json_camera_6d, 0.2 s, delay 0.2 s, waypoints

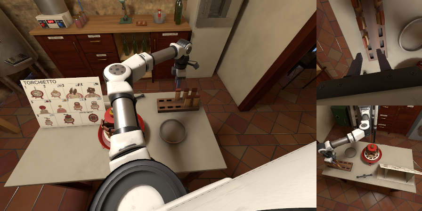R 121 -136 760, -1 64 77, 8 77 -64, 38. Base. Camera 693, 0 -63 -77
{"arm": {"position": [0.121, -0.136, 0.760], "rotation": [0.997, -0.054, 0.054, 0.076, 0.766, -0.638], "gripper": 0.038}, "base": [0.000, 0.000, 0.000]}

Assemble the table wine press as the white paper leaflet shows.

{"arm": {"position": [0.132, -0.137, 0.776], "rotation": [0.997, -0.055, 0.052, 0.076, 0.772, -0.631], "gripper": 0.038}, "base": [0.000, -0.001, 0.000]}
